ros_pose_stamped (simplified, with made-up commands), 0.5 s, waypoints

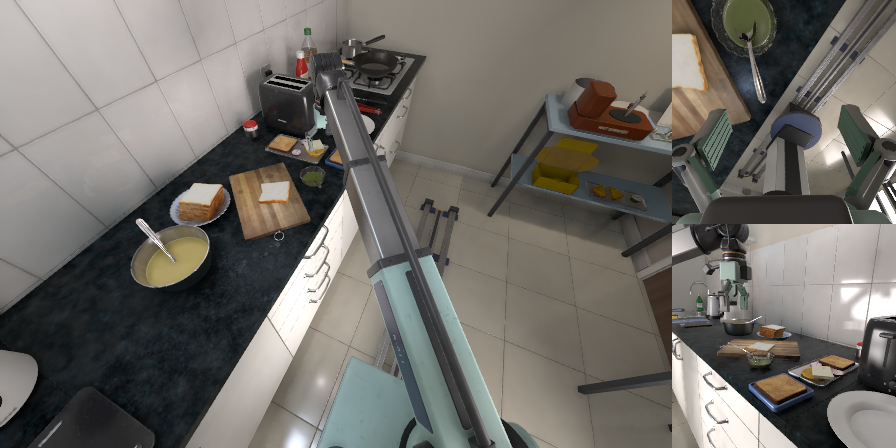R 643 505 191, 0 0 -100, 54 -84 0, 96. Base. Camera 24 201 669, 57 25 -78, 41 -91 0
pose: {position: {x: 0.6431, y: 0.5052, z: 0.1906}, orientation: {x: 0.959, y: 0.284, z: 0.002, w: 0.002}}
gripper: {position: 0.0960}
base: {forward: 0.0000, left: 0.0000, turn_left: 0.000}

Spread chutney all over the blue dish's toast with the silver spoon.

pose: {position: {x: 0.5951, y: 0.5279, z: 0.1772}, orientation: {x: 0.933, y: 0.361, z: 0.000, w: 0.001}}
